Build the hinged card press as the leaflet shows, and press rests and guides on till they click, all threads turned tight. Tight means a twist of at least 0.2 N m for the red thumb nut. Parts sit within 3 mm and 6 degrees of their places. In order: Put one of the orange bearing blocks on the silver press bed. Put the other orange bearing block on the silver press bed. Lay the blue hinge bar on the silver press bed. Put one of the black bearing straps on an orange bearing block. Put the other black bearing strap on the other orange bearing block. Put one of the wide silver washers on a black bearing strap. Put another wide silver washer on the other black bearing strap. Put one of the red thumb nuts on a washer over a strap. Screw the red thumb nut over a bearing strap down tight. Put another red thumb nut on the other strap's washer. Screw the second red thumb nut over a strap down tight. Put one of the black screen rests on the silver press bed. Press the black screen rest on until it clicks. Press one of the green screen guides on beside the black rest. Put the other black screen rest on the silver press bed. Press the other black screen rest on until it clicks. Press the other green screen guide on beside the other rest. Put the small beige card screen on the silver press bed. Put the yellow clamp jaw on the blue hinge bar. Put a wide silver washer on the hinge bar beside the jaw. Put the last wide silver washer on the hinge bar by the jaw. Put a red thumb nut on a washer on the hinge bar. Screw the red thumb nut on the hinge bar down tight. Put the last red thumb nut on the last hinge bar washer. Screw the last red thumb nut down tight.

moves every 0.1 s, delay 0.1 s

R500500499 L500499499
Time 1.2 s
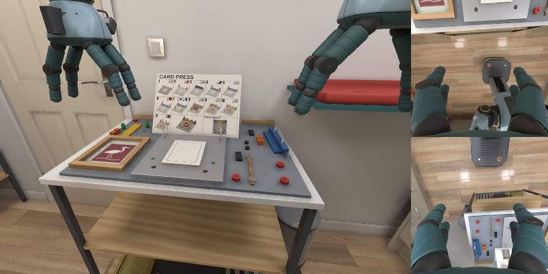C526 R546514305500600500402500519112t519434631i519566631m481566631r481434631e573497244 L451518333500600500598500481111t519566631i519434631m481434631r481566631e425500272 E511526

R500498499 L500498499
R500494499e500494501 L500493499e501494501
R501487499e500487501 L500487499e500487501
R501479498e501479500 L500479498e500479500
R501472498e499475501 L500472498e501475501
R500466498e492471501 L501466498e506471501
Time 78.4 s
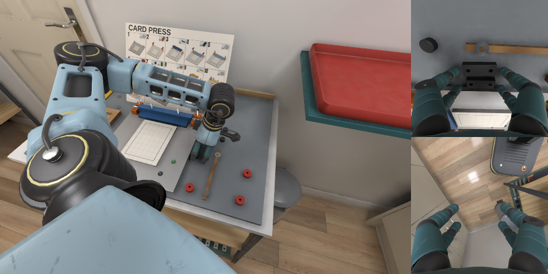C550 R608594221500600500423500564070t519457631i519543631m481543631r481457631e596551147 L497625343477597506475500403066t519541631i519458631m481459631r481541631e436552341 E547550

Lt500494500i500506500m500506500r500494500
Lt500488500i500512500m500512500r500488500
Lm500512500r500488500
Lt500488500i500512500m500505500r500495500
Lt500495500i500511500m500504500r500496500
Lt500495500i500505500
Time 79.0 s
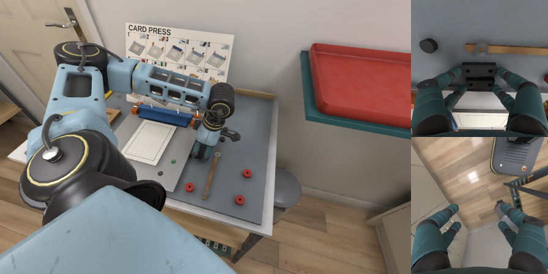C550 R608594221500600500423500564070t519457631i519543631m481543631r481457631e596551147 L497625343477597506475500403056t518535631i519463631m481469631r481531631e436552341 E547550

Li500505500
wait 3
Li500501500
Lt500496499i500505499m500506498r500495499
Lt500492499i500513499m500513497r500488498
Lt500487498i500520497m500519495r500482495
L499501500t500487498i500521497m500518495r500482495
L498496500
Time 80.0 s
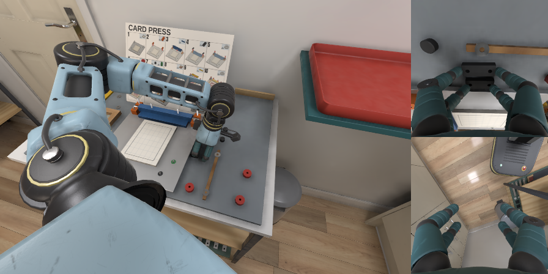C550 R608594221500600500423500564070t519457631i519543631m481543631r481457631e596551147 L497625343477597506475500403052t518532631i519464631m481475631r481527631e436552341 E547550

L498488501
L496477508
L494468518
L489464534500501500500
L485463548500502500500
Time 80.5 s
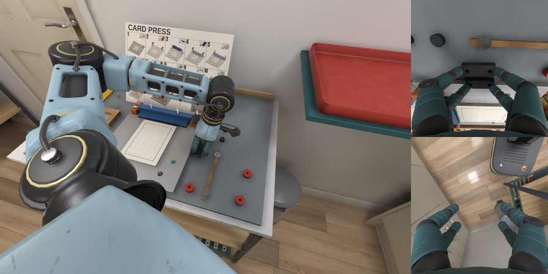C550 R608594221500600500423500564070t519457631i519543631m481543631r481457631e596551146 L496618346477597506475500403050t518532631i519465631m481475631r481527631e433551339 E547550

L482466558
L481470562501503501500
L481475559
L483482552501503501500
L488492537
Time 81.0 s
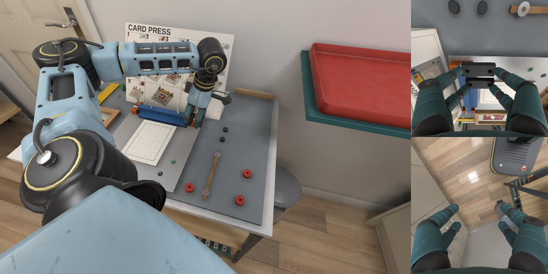C550 R608594221500600500423500564070t519457631i519543631m481543631r481457631e596551146 L490607366477597506473500404050t518532631i519465631m481475631r481527631e431550338 E547550

L492502523
L496507511
L498508504501500500500
L499506501
hold
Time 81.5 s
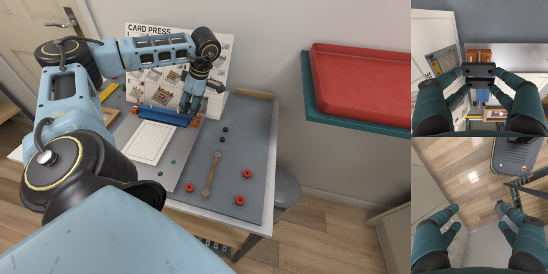C550 R608594221500600500423500564070t519457631i519543631m481543631r481457631e596551146 L487606376477597507471500404050t518532631i519465631m481475631r481527631e431550338 E547550

hold
L500501499
hold
hold
hold
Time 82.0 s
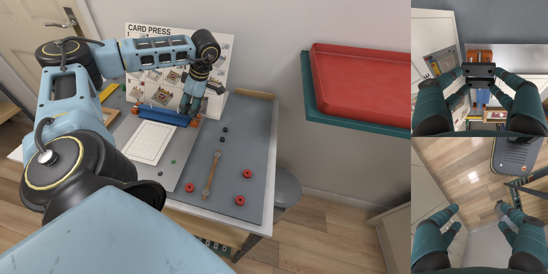C550 R608594221500600500423500564070t519457631i519543631m481543631r481457631e596551146 L487608376477597507471500404050t518532631i519465631m481475631r481527631e431550339 E547550

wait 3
L499501499499499499500
L500504498
L500506498498498499500
L500509498
L499513499
L499517499
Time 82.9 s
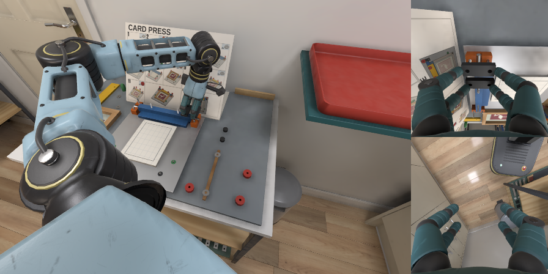C550 R608594221500600500423500564070t519457631i519543631m481543631r481457631e596551146 L487609376477597505473499404050t518532631i519465631m481475631r481527631e432550339 E547550

L499517499
L499515499
L500509499
hold
hold
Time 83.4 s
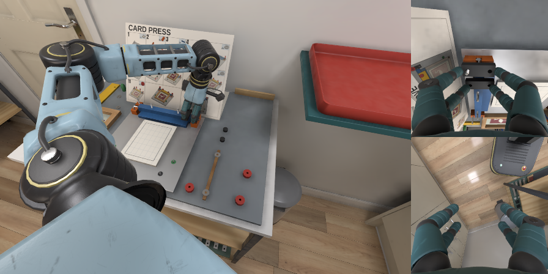C550 R608594221500600500423500564070t519457631i519543631m481543631r481457631e596551147 L487614376477597505473499404050t518532631i519465631m481475631r481527631e432551339 E547550

hold
Re500500501 L499498500e499496499
L499489500
L499485501
L499483500500500499500
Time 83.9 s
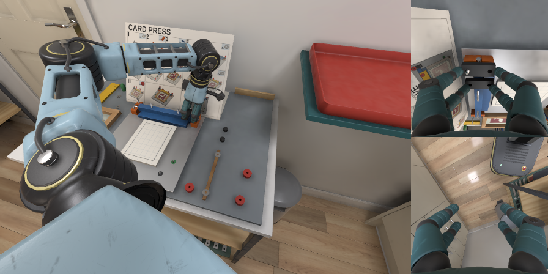C550 R608594221500600500423500564070t519457631i519543631m481543631r481457631e596551146 L487612376477597505473498404050t518532631i519465631m481474631r481527631e432550339 E547550

L499486499
L499490499
L500493499
hold
L500497499
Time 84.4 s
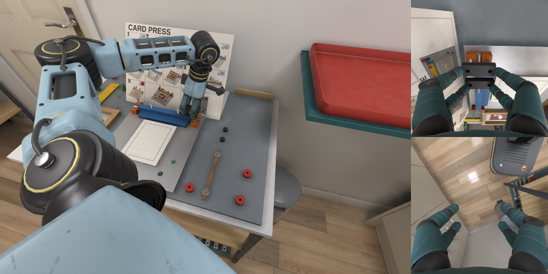C550 R608594221500600500423500564070t519457631i519543631m481543631r481457631e596551146 L487609376478597505473499404050t518532631i519465631m481475631r481527631e431549338 E547550

hold
hold
hold
L508497496
L517494492
L532495486
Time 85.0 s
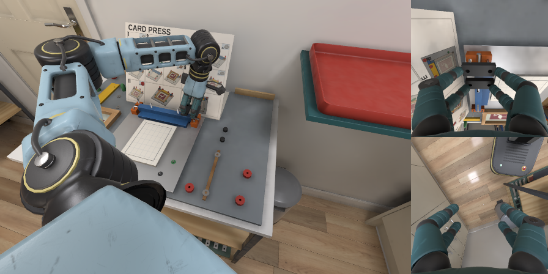C550 R608594221500600500423500564070t519457631i519543631m481543631r481457631e596551146 L488608376478597505473499404050t518532631i519465631m481475631r481527631e432549339 E547550

L543497482501500500500
L550500479
L554501477
L555502476
L555503476e547492509
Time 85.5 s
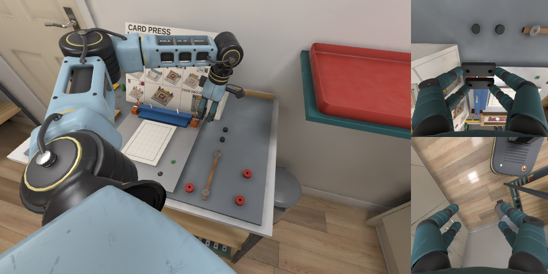C550 R608594221500600500423500564070t519457631i519543631m481543631r481457631e596551146 L506607369477597506473500404050t518532631i519465631m481475631r481527631e447546344 E547550

L555503477501500499500
L554502477
L554503477
L552508477
L544521481
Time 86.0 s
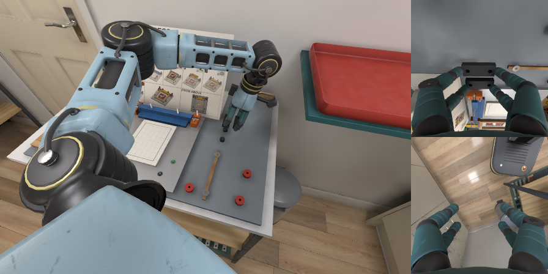C550 R608594221500600500423500564070t519457631i519543631m481543631r481457631e595551146 L525608361477597507473500404050t518532631i519465631m481475631r481527631e463544346 E547550

L533533485
L519539491
L508537496
L501528499
L499519500
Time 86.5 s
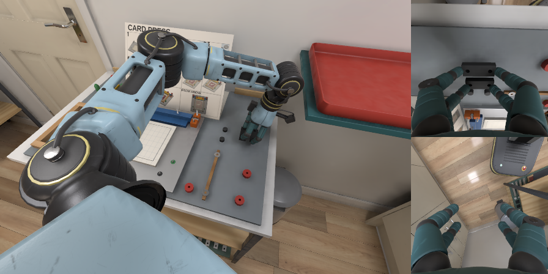C550 R608594221500600500423500564070t519457631i519543631m481543631r481457631e595551146 L538621355477597507473500404050t518532631i519465631m481475631r481527631e477550345 E547550

hold
hold
hold
hold
hold
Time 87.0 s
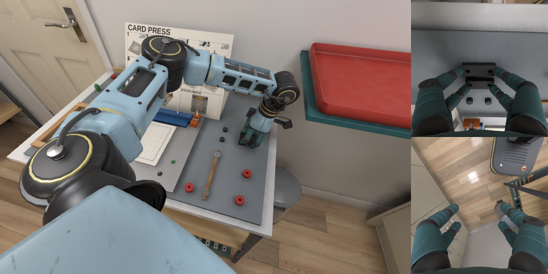C550 R608594221500600500423500564070t519457631i519543631m481543631r481457631e595551146 L538625355478597507473501404050t518532631i519465631m481475631r481527631e477551345 E547550

Lt500495499i500510499m500509498r500491498
Lt500499500i500499500m500499500r500499500
Lt500502500i500498500m500498500r500502500
Lt500504500i500496500m500495500r500505500
Lt500510500i500491500m500485500r500514500
Lt500510500r500513500
Lt500505500i500497500r500510500
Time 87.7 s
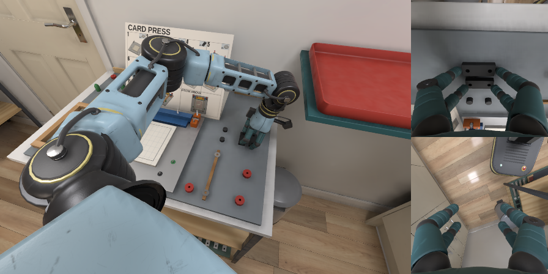C550 R608594221500600500423500564070t519457631i519543631m481543631r481457631e595551146 L538625355478597507473501404064t518539631i519458631m481466631r481534631e477551345 E547550

Li500501500m500495500
L499500499
Li500502500
Lt501499500
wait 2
L499493500
L498486500
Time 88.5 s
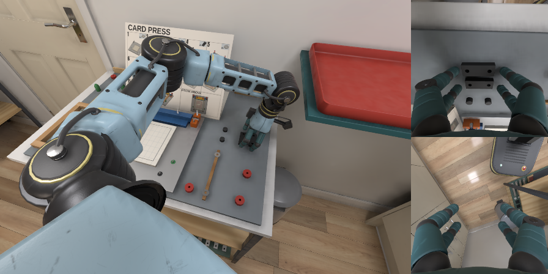C550 R608594221500600500423500564070t519457631i519543631m481543631r481457631e595551146 L538625355478597507473501404067t519542631i519458631m481459631r481541631e477551345 E547550

L491476502
L483472504500500501500
L476479505
L473491506
L479503505
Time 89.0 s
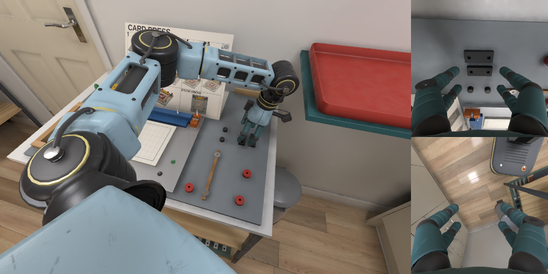C550 R608594221500600500423500564070t519457631i519543631m481543631r481457631e595551146 L535617356478597507473501404067t519542631i519458631m481459631r481541631e472548346 E547550

L487508503
L495509501
L498507500
L499505500
L499504499
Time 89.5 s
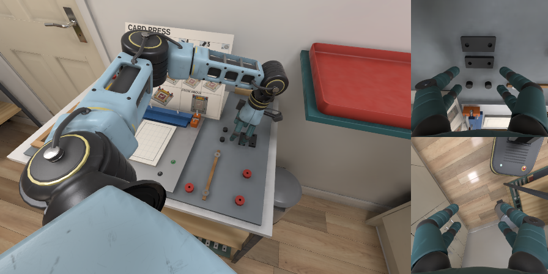C550 R608594221500600500423500564070t519457631i519543631m481543631r481457631e595551146 L530619358477597507473500404067t519542631i519458631m481459631r481541631e468549346 E547550

hold
hold
hold
hold
L499506500
L499512500
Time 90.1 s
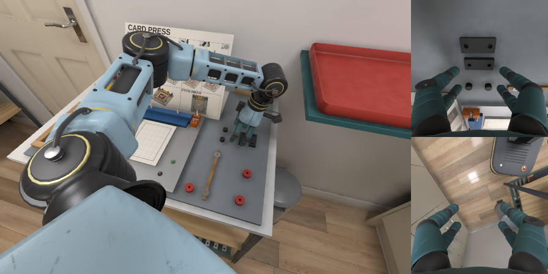C550 R608594221500600500423500564070t519457631i519543631m481543631r481457631e595551146 L530620358477597507473500404067t519542631i519458631m481459631r481541631e468549346 E547550

L499515500e505504500
Re500498500 L499514500e505502500
L499509500
L499505500500500500500
hold
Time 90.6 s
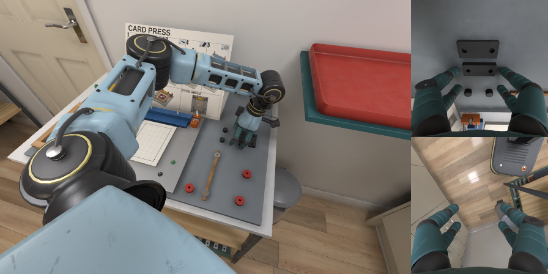C550 R608595221500600500423500564070t519457631i519543631m481543631r481457631e595551146 L530625358477597507473500404067t519542631i519458631m481459631r481541631e469551346 E547550

hold
Lt500500501
hold
Lt500493501i500506500m500506500r500494500
Lt500488500i500512500m500512500r500488500
Lm500512500r500488500
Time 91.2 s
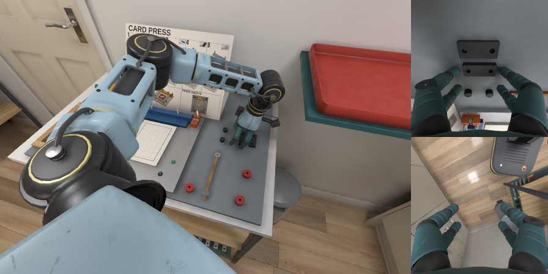C550 R608595221500600500423500564070t519457631i519543631m481543631r481457631e596551146 L530625358477597506473500404067t519542631i519458631m481460631r481540631e469551346 E547550

Lt500489500i500512500m500505500r500495500
Lt500495500i500505500m500504500r500496500
Lt500495500i500505500
Lt500497499i500504499m500504499r500496499
Lt500492499i500512498m500510498r500490498
Lt500487498i500519497m500516496r500484496
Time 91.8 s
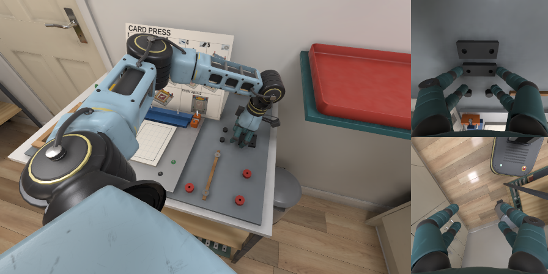C550 R608595221500600500423500564070t519457631i519543631m481543631r481457631e596551147 L530625358477597507473500404054t518535631i519465631m481472631r481528631e469551347 E547550

Lt500486498i500520496m500515496r500485496
L498501500t500484497i500520496m500512496r500488496
L498496500t500484497i500521496m500508498r500492498
L496489500500499500500m500504499r500496499
L488479499502492499500
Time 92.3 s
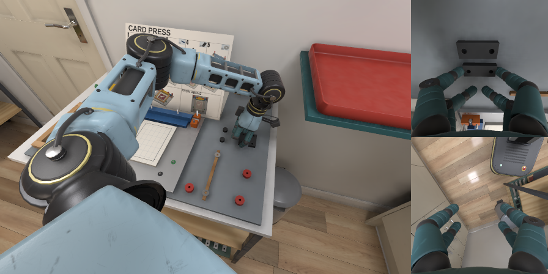C550 R608595221500600500423500564070t519457631i519543631m481543631r481457631e595551146 L530625358477597507473500404050t518533631i519467631m481489626r481511626e469551346 E547550

L477472498503482496500t500487498i500519496m500498501r500502501
L460472496505469494500t500489499i500518497m500496502r500504502
L445477495506458491500t500490499i500516497m500495502r500505502
L436483495506450490500m500495502r500505502
L432487494506446490500i500515497
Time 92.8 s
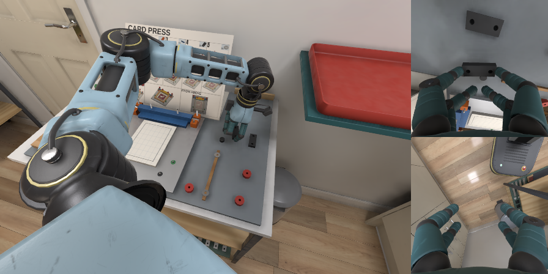C550 R608595221500600500423500564070t519457631i519543631m481543631r481457631e595551146 L520616357481598506500506400050t518533631i519466631m481488627r481512627e455548346 E547550

L431489495505444491500i500516497m500499500r500501500
L431491495503444491500t500489498i500517497m500501499r500499499
L432491499502444491500t500488498i500519496m500503499r500497499
L434491503501444492500i500520496m500503499r500497499e439517452
L436491509500443492500t500487498i500521496m500503499r500497499
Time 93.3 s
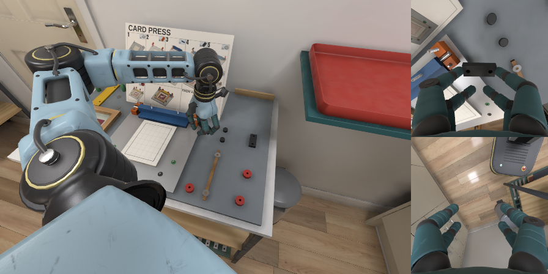C550 R608595221500600500423500564070t519457631i519543631m481543631r481457631e596551146 L494612355493600502568507427050t518533631i519466631m481486628r481514628e424552334 E547550

L438492515498443493500i500520496
L441492521497443493500t500488498i500518496m500499500r500501500
L442491527496444493500t500489498i500517497m500498501r500502501
L444491534495444494500t500490498i500516497m500497501r500503501e485509477
L446491539494444494500e491508485
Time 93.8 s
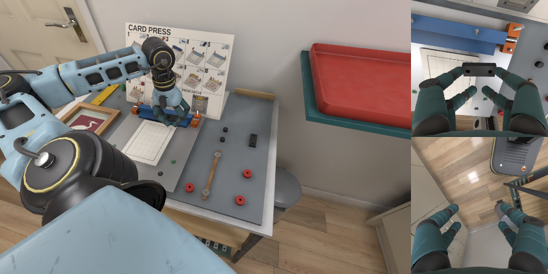C550 R608594221500600500423500564070t519457631i519543631m481543631r481457631e596551146 L469608363505600498600495502050t518533631i519466631m481487627r481513627e406558315 E547550

L447491543493444495500m500498501r500502501e498505496
L448491545491445495500i500517497m500500501r500500501e502501503
L449491546490445495500t500488498i500519496m500502499r500498499e506497510
L450492546490446495500m500503499r500497499e509494515
L455495542490450497500m500502499r500498499e512494518
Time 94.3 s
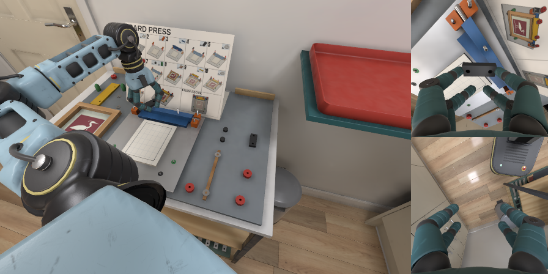C550 R608594221500600500423500564070t519457631i519543631m481543631r481457631e596551146 L449604380516598494570493571050t518533631i519466631m481487628r481513628e407558316 E547550

L461499536491458498500t500489498i500518497m500499500r500501500
L473504525493470499500
L483508515496482500500t500490499i500516497
L492509506499491500500
L497508502t500489498i499518496
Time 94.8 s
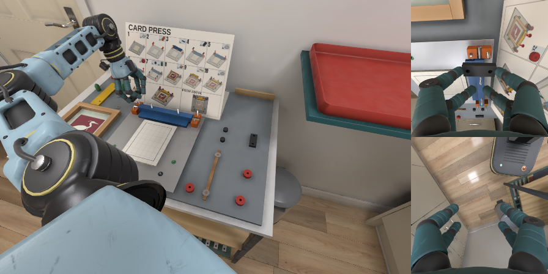C550 R608594221500600500423500564070t519457631i519543631m481543631r481457631e596551146 L437605391523597492531501595050t518533631i519466631m481487628r481514628e410556321 E547550

L499506500t500488498i499519496m500502500r500498500
hold
L500502499
Lt500489498i499518497m500499500r500501500
Lt500490498i499516497m500498500r500502500
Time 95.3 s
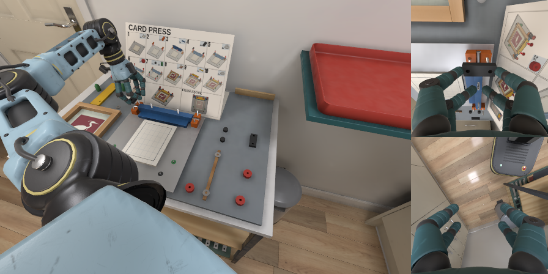C550 R608594221500600500423500564070t519457631i519543631m481543631r481457631e596551146 L436608392523597493528501596050t518533631i519466631m481488628r481512628e410556321 E547550

Lt500491499i499514498m500496501r500504501
Li499514498
Lt500490498i499516497m500499500r500501500
Lt500488498i499520496m500504499r500496499
Lt500486497i499522495m500506498r500494498
